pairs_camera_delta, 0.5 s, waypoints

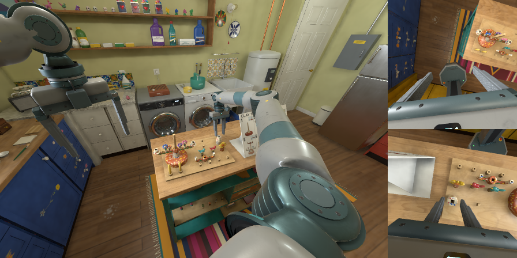R 186 32 930, 9 92 37, -94 21 -28, 50. L -273 33 385, 0 81 59, 73 -40 55, 128. Camera 683, 0 -81 -59

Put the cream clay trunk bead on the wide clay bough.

R: position x=+0 y=+25 z=+18 rotation rx=-0.1 ry=+1.6 rz=+1.1 | L: position x=+0 y=+0 z=+0
